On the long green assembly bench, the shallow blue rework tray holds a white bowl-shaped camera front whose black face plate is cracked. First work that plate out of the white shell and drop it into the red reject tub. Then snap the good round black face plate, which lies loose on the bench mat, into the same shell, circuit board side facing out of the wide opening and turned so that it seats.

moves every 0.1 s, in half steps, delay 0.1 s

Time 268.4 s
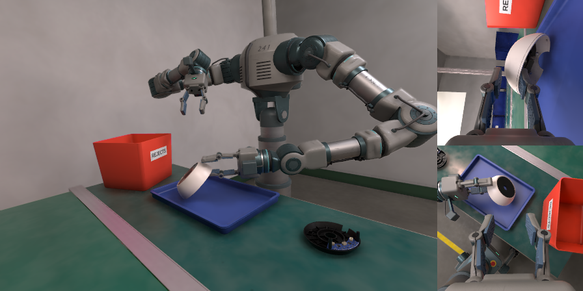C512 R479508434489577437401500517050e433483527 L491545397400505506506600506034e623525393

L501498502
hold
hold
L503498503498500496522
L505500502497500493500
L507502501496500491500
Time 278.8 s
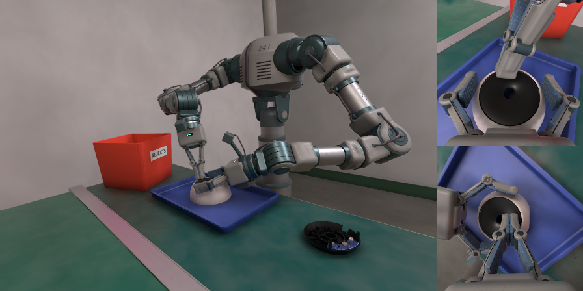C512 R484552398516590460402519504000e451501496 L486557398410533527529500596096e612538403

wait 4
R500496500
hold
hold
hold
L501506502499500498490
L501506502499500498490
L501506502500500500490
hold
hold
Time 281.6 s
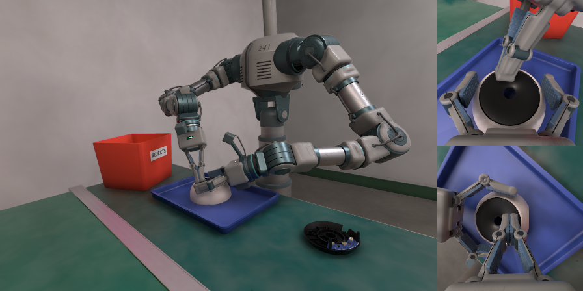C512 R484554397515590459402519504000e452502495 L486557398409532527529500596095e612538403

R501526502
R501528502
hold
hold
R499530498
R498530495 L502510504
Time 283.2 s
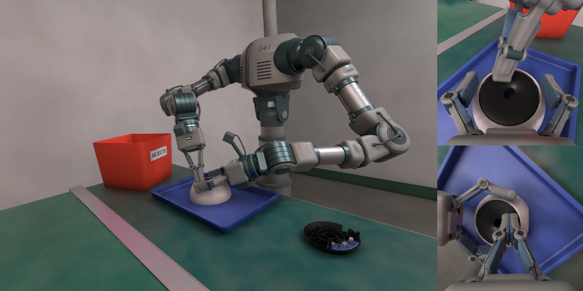C512 R483554396517591462402520504000e453501493 L486556398409533527529501596094e612538403

R506530493 L498512505
R511530495 L495512504
R517530499 L494512501
R521528502 L491512500
R525528506 L492512497501500497490
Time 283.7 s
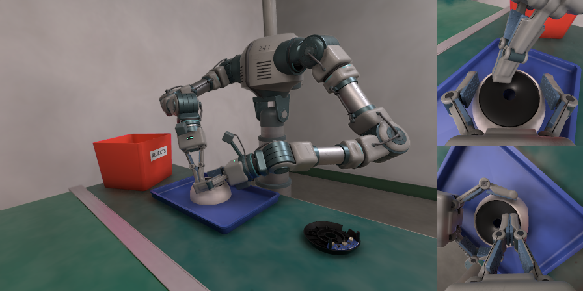C512 R483554396514590459402517504000e452502494 L485556398410533527529500596094e612538403

R526528510 L494512496
R526528510 L495512494
R524528513
L494512492
R518530511
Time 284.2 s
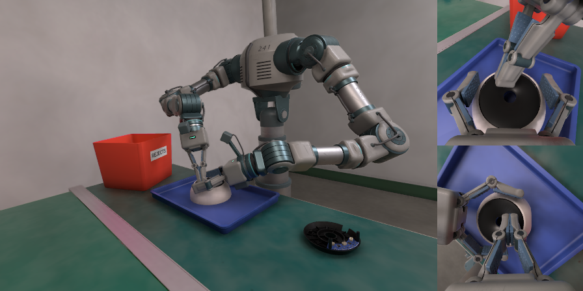C512 R485554397513590458401517504000e452502495 L485556398410534528530499596092e611538402

R518528510
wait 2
R515530504 L496512495
R513532500 L497510499
R514534496 L498510501
R511536491 L499510503
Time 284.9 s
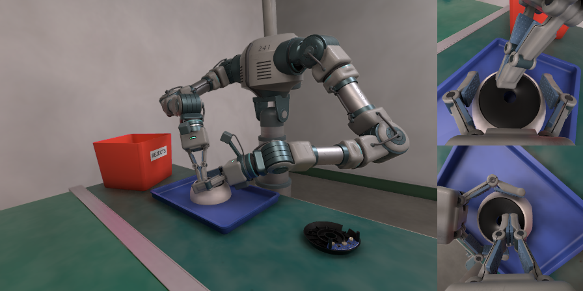C512 R485554397514590459402517504000e452502494 L485556398410534528529499596092e611538402

R510536484 L500512504
R509536481 L501512506500498500490
R508536479
R504536480 L502514510504500498490
hold
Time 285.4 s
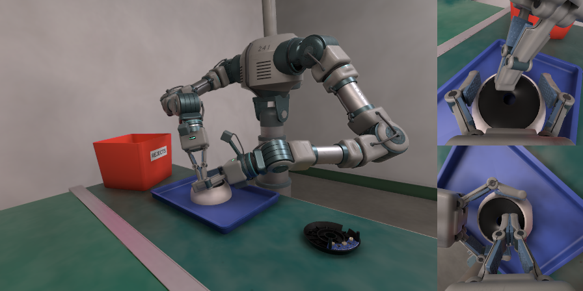C512 R485554396516591462402518504000e454502492 L485556398409533526528502596089e611538402

R504536480
hold
hold
R509536485 L501514506
R511536491 L500512504
R514536496 L499512503
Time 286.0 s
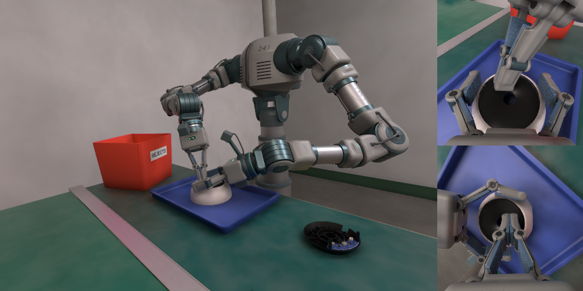C512 R485554396515591461402518504000e454502493 L485556398409534526528502596089e611538402

R514536502 L498512501
R517536508
R518536511 L499512498502500499490
R520536515 L498512496
R519536518 L498512495
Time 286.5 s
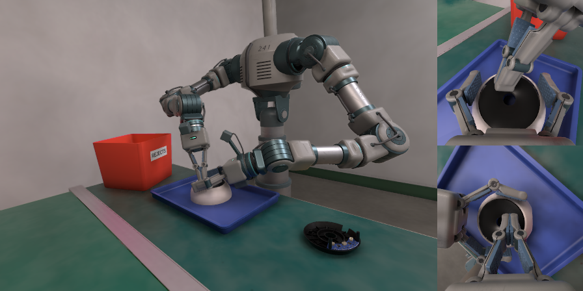C512 R486554396514589457402517504000e452503495 L485556398410533526528501596088e611538402

hold
L498512495502500499500
hold
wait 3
R515532513 L499512498
R512526512 L500510500
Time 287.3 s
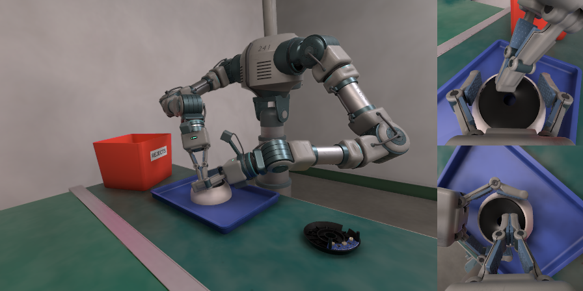C512 R486554397514589457402517504000e452503495 L485556398410533527528501596087e611538402

R508518507 L501510502
R502508505
R502496504
R502484504
R501474502504504498500
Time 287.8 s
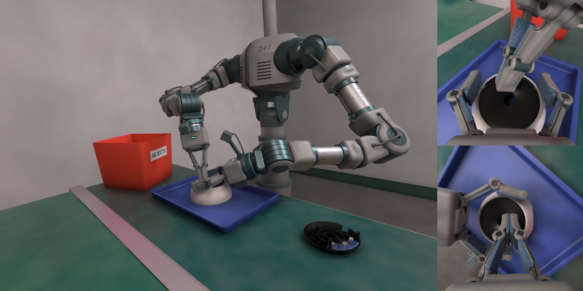C512 R486553397515590460402518504000e452502494 L485556398409533527528501596087e612538402

R498472501504510498500
R499480498506522495500 L504510498
R497490499510532493500 L507510497
R496498500514538492500 L512512492
R496500500514542492500 L515514489
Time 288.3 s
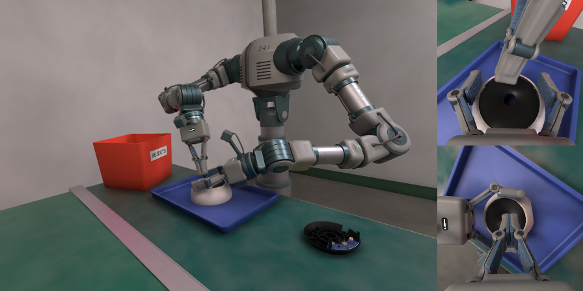C512 R485548397512592463405522524000e453499492 L485555398409533527528500596085e612538402

R499500498514542492500 L516514486
R497498499514542492500 L518512487
R497498499514542492500 L516512491499500498504
R497498499512542492500 L512512492
R498498501511542491500
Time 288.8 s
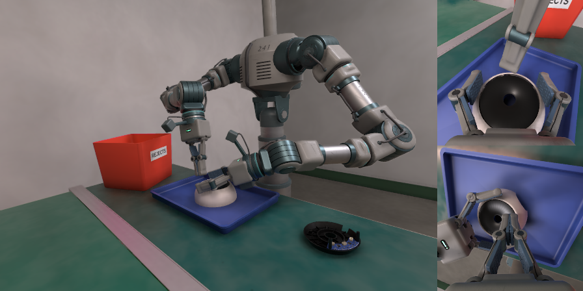C512 R484548396507596471424524561000e457499487 L488555394409533527528500596085e615536401

R498500501513542490500
R496500500514542492500
R497498499514542492500
R497498499514542492500
R497498499514542492500
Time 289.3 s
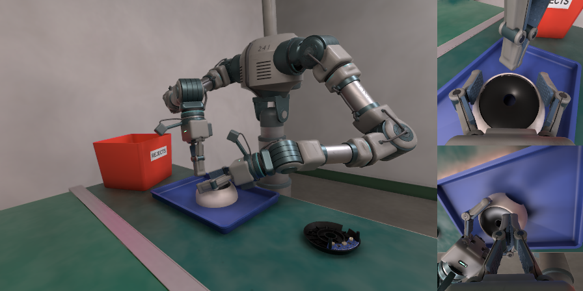C512 R484548396506598480457520588000e460499483 L489555394409533527528500596084e615536401

R497498499514542492500
R497498499514542492500
R497498499514542492500
R498498501511542491500
R498498501511542491500
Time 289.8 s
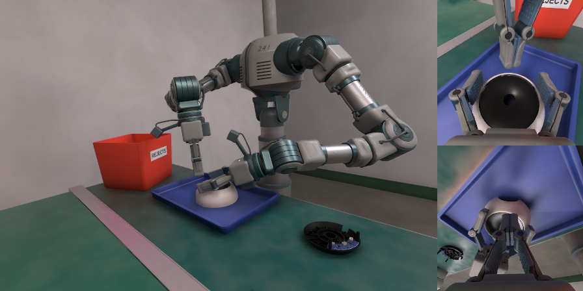C512 R483548395509599490496510599000e464499479 L489555394409533527528500596084e615536401

R496498500514540492500
R497496499510532493500
R500498500506524495500
R500500500504512498500
R500498500502504499500
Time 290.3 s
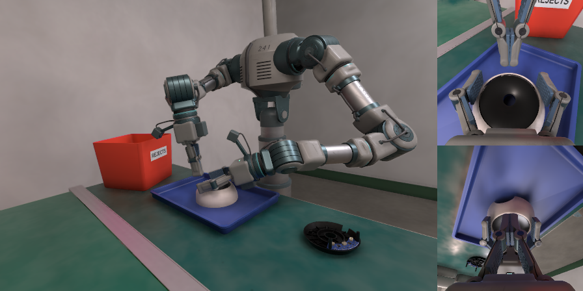C512 R482548395513599496526501596000e467498477 L489555394409533527528500596084e615536401

hold
hold
L503508501499500498512
L503502501
L506492499498502496500
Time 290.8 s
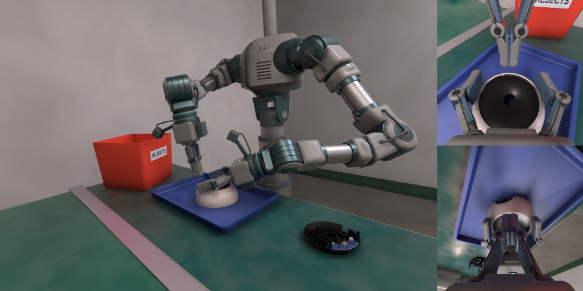C512 R482548395514599496527500596000e467498477 L489556394410534527528499596093e615536401

L514480498497502493500
L526484495493502485500
L538494492493502479500
R500500504 L543498489492504477500
R500504504 L541500488492504477500
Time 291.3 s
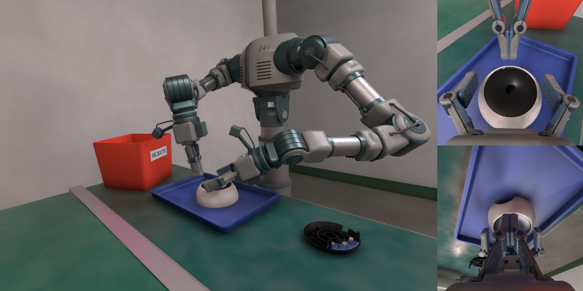C512 R482548395514599496527500596000e467498477 L495554392415545526530500595096e620528394

R501506502 L532506492494502481500
R501508502 L522512495496502486500
R502510504 L513520499499502492500
R502510504 L505522502
R502506504 L502520504499500498500
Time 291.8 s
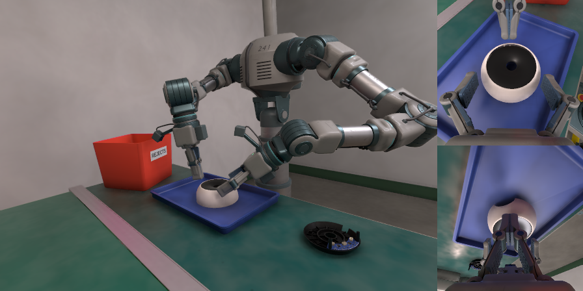C512 R482551395514599496527500596000e467499477 L502558389422557526532500595096e622524392

R501502502 L502512504499500498500
R501500502 L501504502499500498500
L501500502
R502498504
hold
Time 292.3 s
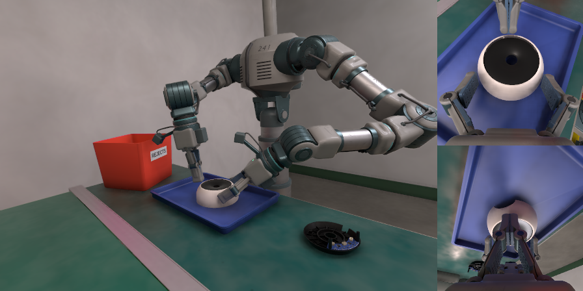C512 R483552395514599496527500596000e467500477 L502560390423558526532500595096e622525392

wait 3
R500498504
hold
hold
R502496504
hold
R503496503
R507498501 L499498503
R512498501 L497498503
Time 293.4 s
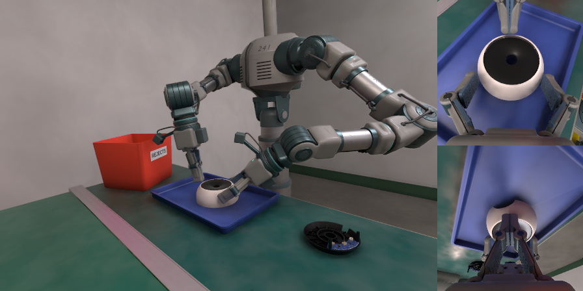C512 R483552395514599496527500596000e468500477 L502560389423558526532500595096e622525392

R518496501 L495496504
R520496500 L496496506
R520498500
R513500500 L499496503
R507500501 L499496503
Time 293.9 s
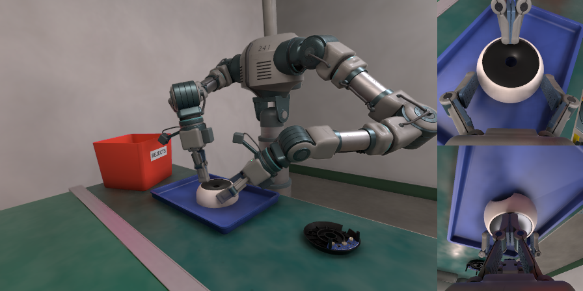C512 R488552394514599496527500596000e469500476 L501561390423558526532500595096e621525392

R502500504
hold
hold
hold
R499498503
R499502503
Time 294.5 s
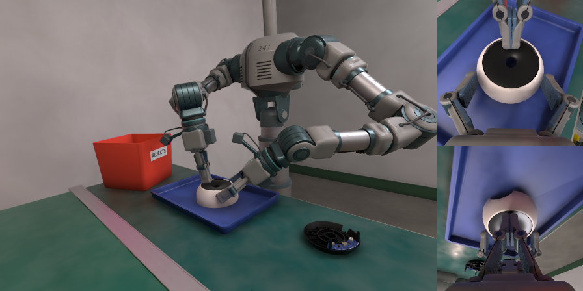C512 R488553394514599496527500596000e469501476 L501560390423558526532500595096e621525392

R501506502
R501508502
R502508504 L499498503
R502514504 L497498503
R502520504 L496498502
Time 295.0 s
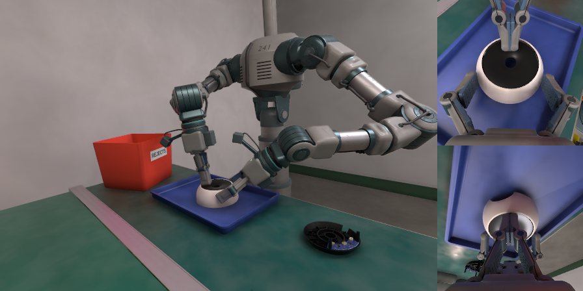C512 R488554394513599496527501596000e470501476 L501560390423558526532500595096e621525392

R502524504 L496498502
R502526504
R503530503
R503532503 L498498501
R503534503
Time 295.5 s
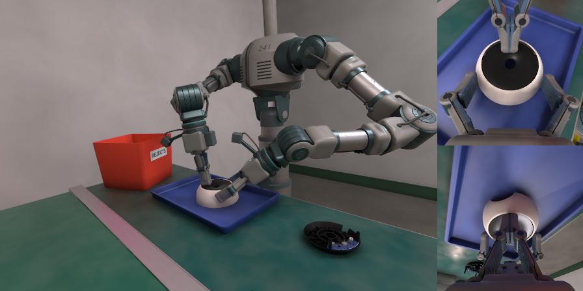C512 R488554394512599495527501596000e470501475 L500560390423558526531500595096e620526392

hold
hold
R505534502 L495498502
R508534503 L492500506
R511536506 L489500505
R515536509 L487500501
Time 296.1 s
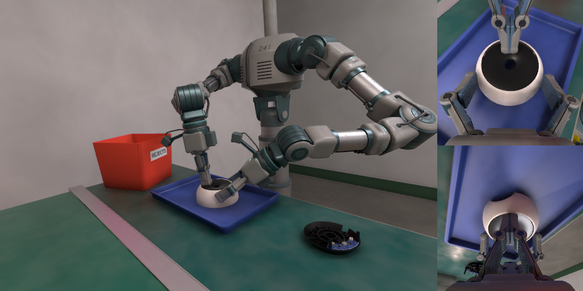C512 R488555394511599495527502596000e471501475 L500560391423558525531500595096e620526392

R517534512 L487500500
R518534516 L486500498
R519534518 L485500496
R520534520 L487500495
L486500493
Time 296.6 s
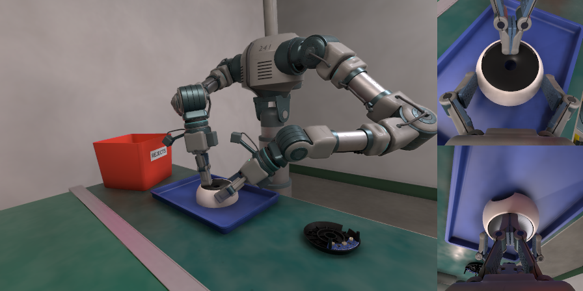C512 R488555394510599493527504596000e469502477 L500560391424559527533500594096e619526392

R519534518
hold
hold
R518534510 L488500497
R517536503 L487500500
R514536498 L488500503
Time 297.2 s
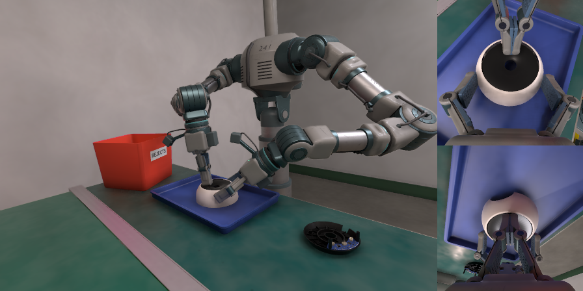C512 R488555395510599494527503596000e470501476 L500560391424559527534500594096e619526391

R515536493 L488500508
R513536490 L489500509
R510536484 L488500512
R511536482 L489500514
R511534480 L490500518
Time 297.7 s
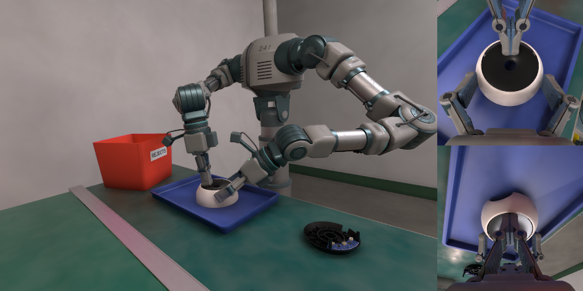C512 R488555394511599498527499596000e473500473 L500560391423559525531500595096e619526392

R511534480
R509534481 L493502519
R510534482
hold
hold
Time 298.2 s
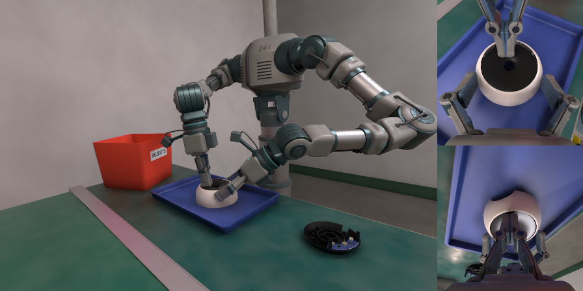C512 R488555392511599499528498596000e474499472 L500560391422559523529501596096e620526393

R509536491 L493502514
R511538495 L494500511
R512538501 L493500508
R514540507 L491500504
R514540511 L492502501
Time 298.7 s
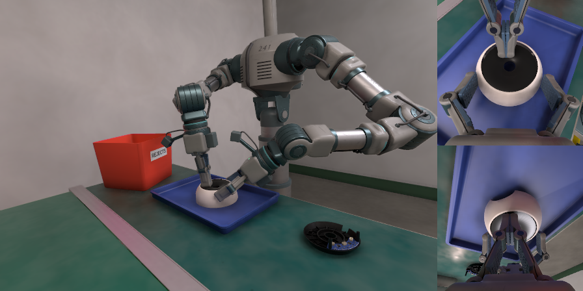C512 R488555392510599496527501596000e472500474 L499560391422558524530501595096e619526392

R515540518 L494502501
R516540521 L495502498
R517540523 L494502496
hold
R514538520 L491502495
